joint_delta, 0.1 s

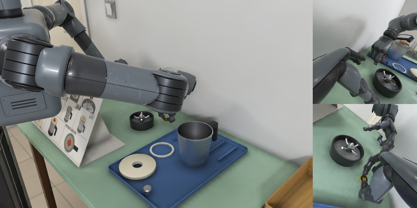R joints 68 29 -82 86 96 -43 -38, 510 98 28, 0 -1 -100, -13 99 -1, 7, tips 17 29 108, 25 60 109, 6 45 65, -13 41 58. L joints 56 84 -112 98 28 46 92, 455 246 67, -27 -79 -55, -92 38 -9, 96, tips 17 13 122, 29 -106 123, 6 -107 125, -13 -40 67. Torso joints 675. Base. Camera 140 -845 618, 29 84 -45, 94 -35 -4

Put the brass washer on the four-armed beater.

R508508509515506486500493t501503499i500497498m500500500r500500500 L500500500501500500500500t500500500i500500500m500500500r500500500 B500500500
